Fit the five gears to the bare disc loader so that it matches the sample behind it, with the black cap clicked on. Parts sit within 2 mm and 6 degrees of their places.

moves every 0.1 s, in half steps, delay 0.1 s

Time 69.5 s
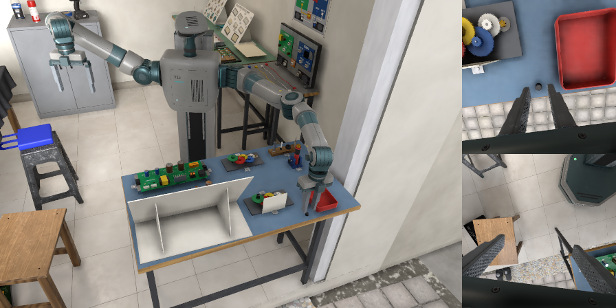C537 R339670583500600500600500495128e305621659 L588745486500600500593500536032e574672570

hold
L497498503
hold
L497498503
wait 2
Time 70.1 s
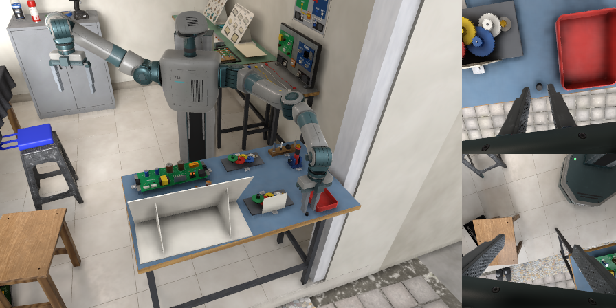C537 R339670583500600500600500495128e305621659 L587745486500600500593500536032e574672570

L501514503
L501528503
L500536504
L499532502
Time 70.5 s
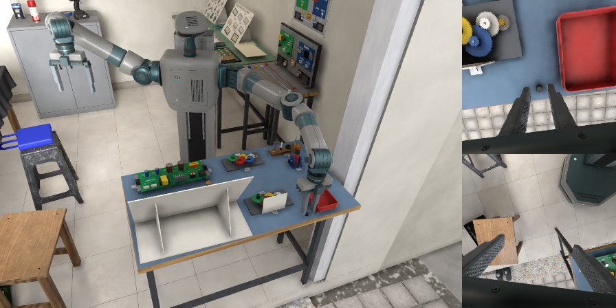C537 R339670583500600500600500495128e305621659 L587749486500600500593500536032e574674570

L500520504
hold
hold
L499498502
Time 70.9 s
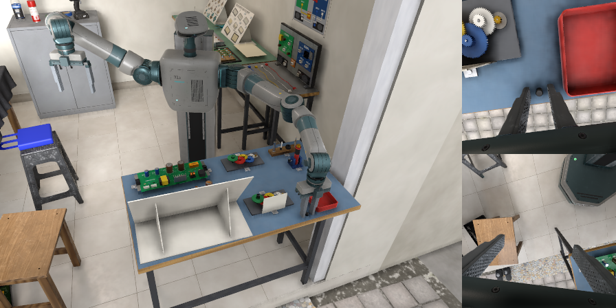C537 R339670583500600500600500495128e305621659 L587752486500600500593500536032e575675570

hold
hold
L501498503500500500468
L500498504
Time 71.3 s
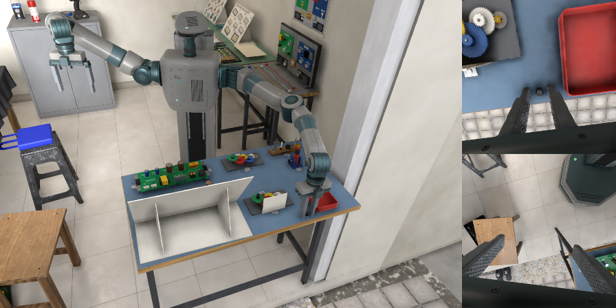C537 R339670583500600500600500495128e305621659 L587752486500600500593500536018e574675570

hold
hold
L499492502
L498466504
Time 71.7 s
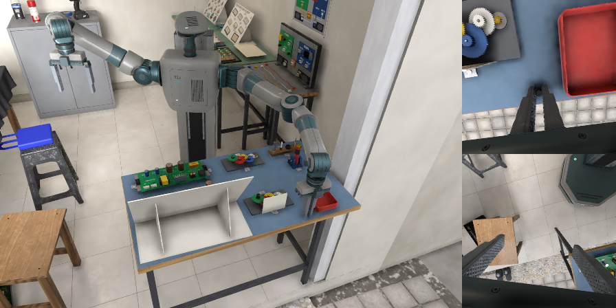C537 R339670583500600500600500495128e305621659 L587752486500600500593500536013e575675570

L494436508
L477410527e529440527
L458402549e551430548
L437418574e567436564
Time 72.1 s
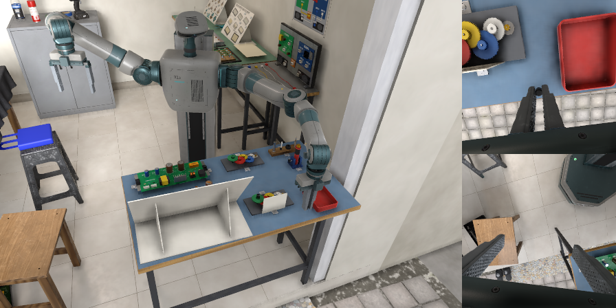C537 R339670583500600500600500495128e305621659 L584739489501600499593500536013e580666575

L423440590e566448568
L413466598
L406482602
L404494603
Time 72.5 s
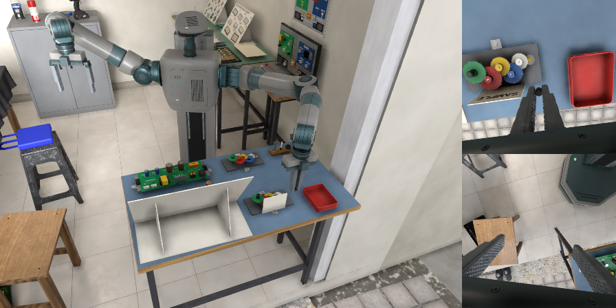C537 R339670583500600500600500495128e305621659 L570731505501600499593499536013e592658588

L403498605
L403498605
L405498606
L405498606e514490522
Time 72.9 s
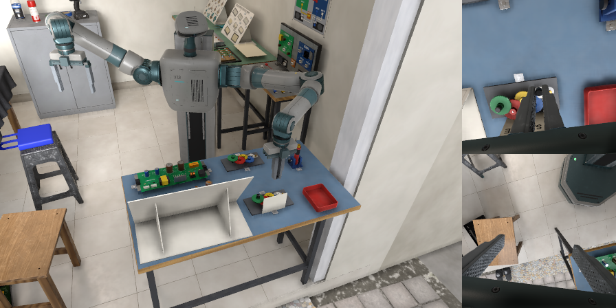C537 R339670583500600500600500495128e305621659 L553731522501600499593500536013e598657595

L404500608e507488514
L402500607e501486507
L403500605e495488497
L403500605e491486491
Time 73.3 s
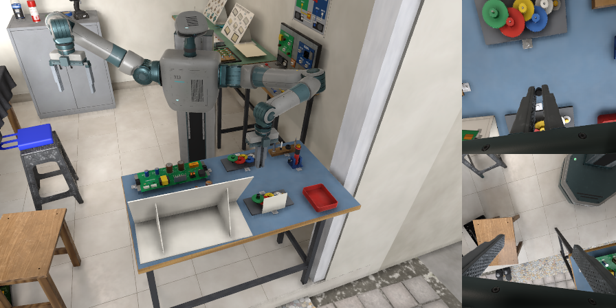C537 R339670583500600500600500495128e305621659 L536731540501600499593500536013e599655598

L403500605e483484483
L405504606e474484475
L406508602e469482468
L420520586
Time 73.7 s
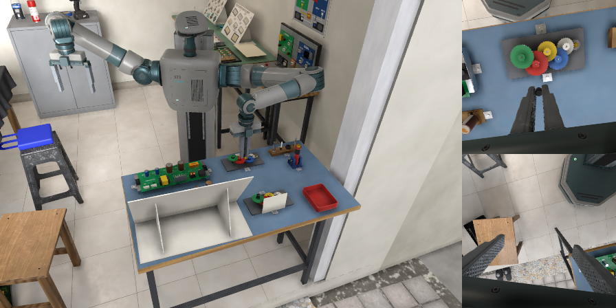C537 R339670583500600500600500495128e305621659 L520732558501600499593500536013e595652594

L438532568
L463536542
L484528521
L494516508
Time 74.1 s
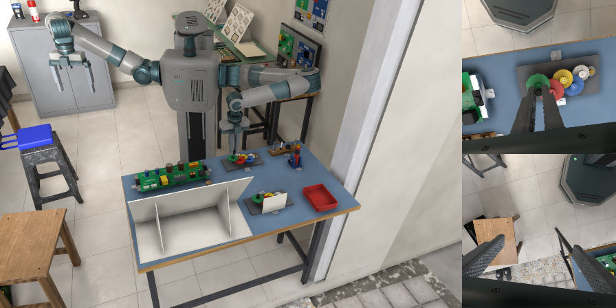C537 R339670583500600500600500495128e305621659 L511737567500600500593500536013e592652589

hold
hold
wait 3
L502500501
L504500500
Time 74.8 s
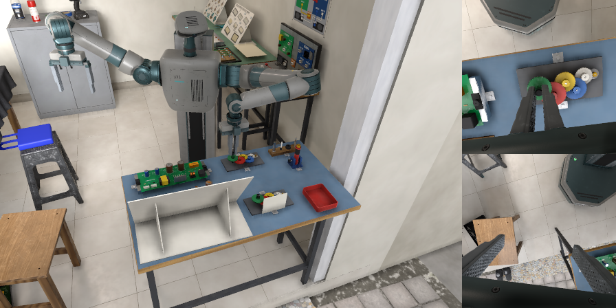C537 R339670583500600500600500495128e305621659 L511738567500600500593500536013e591653589

hold
hold
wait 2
L500500500
L501500498
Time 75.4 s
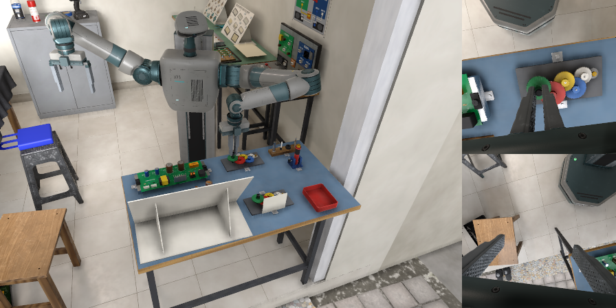C537 R339670583500600500600500495128e305621659 L512738567500600500593500536013e592653589

L501504498
L502506501
L502510501
L501510503
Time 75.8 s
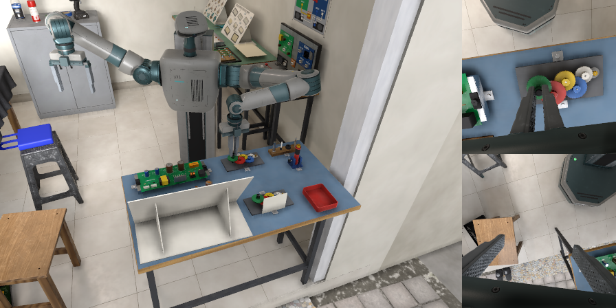C537 R339670583500600500600500495128e305621659 L512739566500600500593500536013e592654589

hold
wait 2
L502504501
L502508501
L502510501
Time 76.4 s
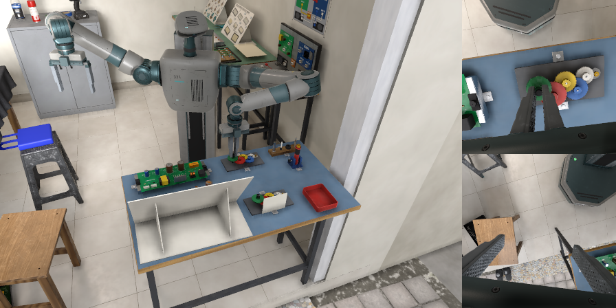C537 R339670583500600500600500495128e305621659 L512740567500600500593500536013e592654589

L502512501
hold
L502510501
L502504501
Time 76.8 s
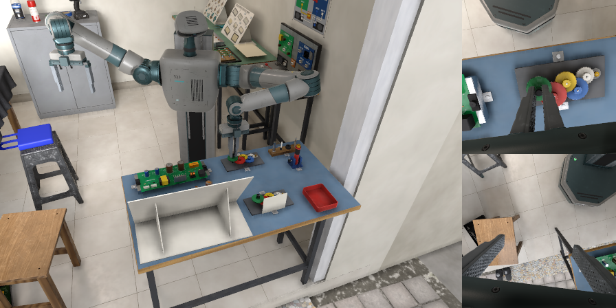C537 R339670583500600500600500495128e305621659 L512740567500600500593500536013e592655588

L502498501
L502496501
L502492501
hold
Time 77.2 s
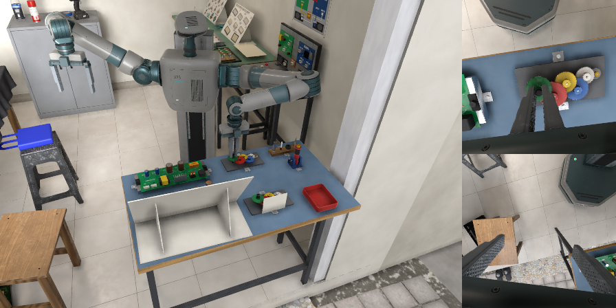C537 R339670583500600500600500495128e305621659 L512740567500600500593500536013e592655589

hold
hold
L501498503
L501498503500500500500
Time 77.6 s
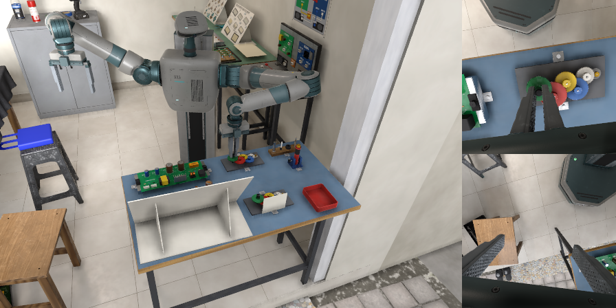C537 R339670583500600500600500495128e305621659 L512740567500600500593500536013e592655589

hold
hold
L501498503500500500500
hold
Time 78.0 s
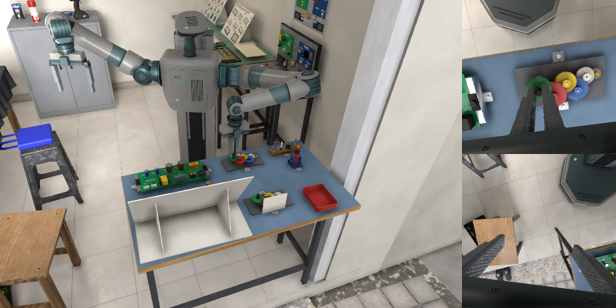C537 R339670583500600500600500495128e305621659 L512740567500600500593500536013e592655589

hold
hold
L502498501500500500520
hold
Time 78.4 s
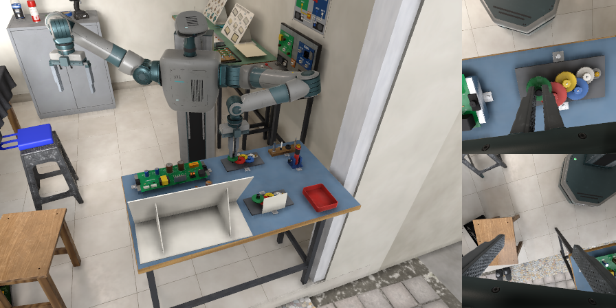C537 R339670583500600500600500495128e305621659 L512740567500600500593500536018e592655589

hold
hold
L499492502
L501464503
L502432501
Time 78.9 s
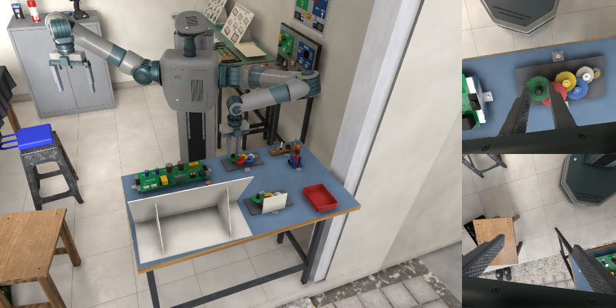C537 R339670583500600500600500495128e305621659 L512739566500600500593500536033e592654589

L506404501
L512394499e506452529
L522412495
L529440494
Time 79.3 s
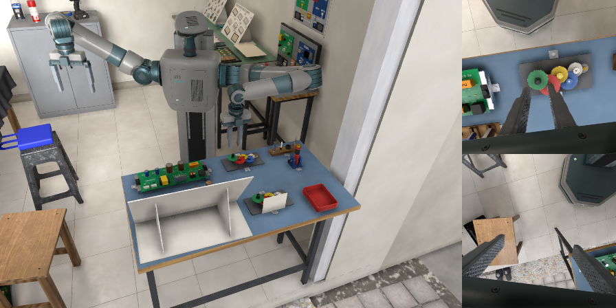C537 R339670583500600500600500495128e305621659 L513722566500600500593501536033e594647594

L524470496
hold
L504496500
hold
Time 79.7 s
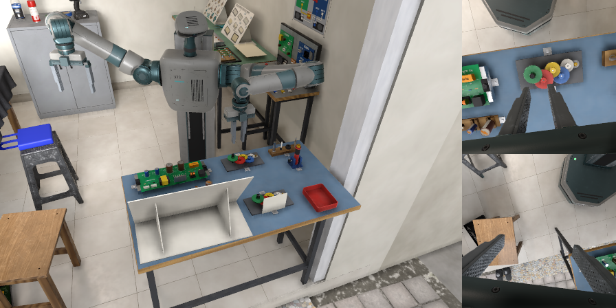C537 R339670583500600500600500495128e305621659 L516718565500600500593500536033e595646597

hold
hold
hold
hold
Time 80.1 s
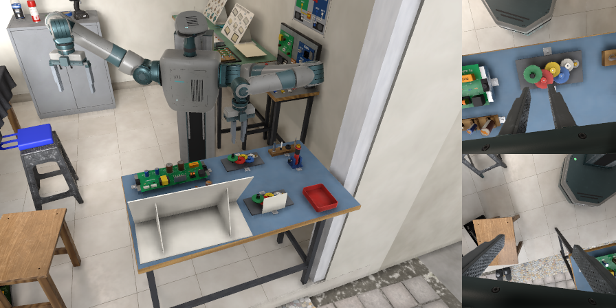C537 R339670583500600500600500495128e305621659 L516718565500600500593500536033e595646597

hold
hold
hold
hold
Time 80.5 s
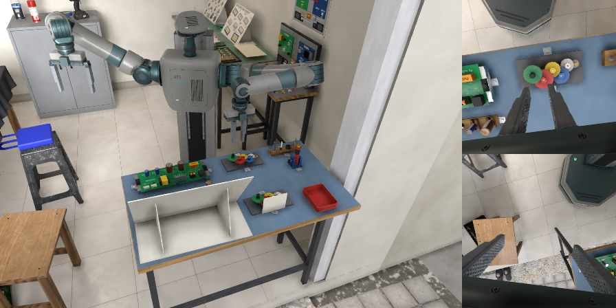C537 R339670583500600500600500495128e305621659 L516718565500600500593500536033e595646597

done
